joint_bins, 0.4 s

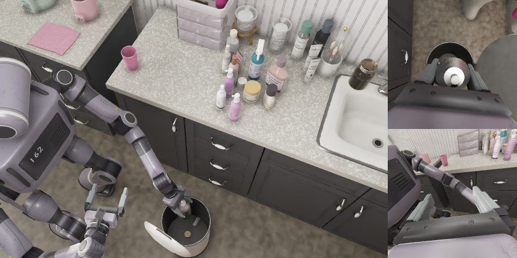R joints 52 22 -27 89 -64 87 -49, 434 -48 938, -29 93 -22, 96 29 -4, 94. L joints 51 5 -65 42 -147 48 35, 623 106 529, 48 -7 -87, -13 -99 0, 65. Torso joints 205. Camera 868 -292 2074, -21 44 -87, 91 41 -1

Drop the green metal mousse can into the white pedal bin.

128 128 128 128 128 128 128 255 128 128 128 128 128 128 128 148 100
